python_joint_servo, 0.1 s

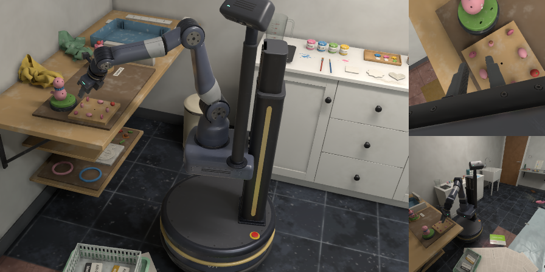R joints -24 24 73 -27 63 55, 583 135 133, 49 -22 -84, -39 -92 1, 32. Torso joints 292. Base. Camera -21 1722 1095, 6 -82 -57, -99 -10 5
arm.servo_j([-0.417, 0.422, 1.267, -0.465, 1.096, 0.952])
arm.gripper.move(0.032)
torso.move(0.292)
base.move(0.000, 0.000, 0.000)

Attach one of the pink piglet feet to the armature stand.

arm.servo_j([-0.402, 0.365, 1.387, -0.385, 0.982, 0.795])
